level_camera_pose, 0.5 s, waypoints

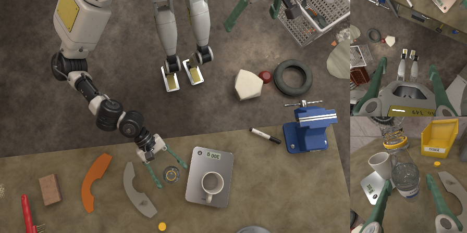R -14 958 -35, 53 50 -69, -79 0 -61, 102. L 216 644 408, 0 100 0, -95 0 -30, 124. Camera 1045, 0 98 19, 100 0 0
R497740241553550431421500439102 L554661352500600500405500470124

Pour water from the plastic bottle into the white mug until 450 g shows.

R497740241553550431420500439062
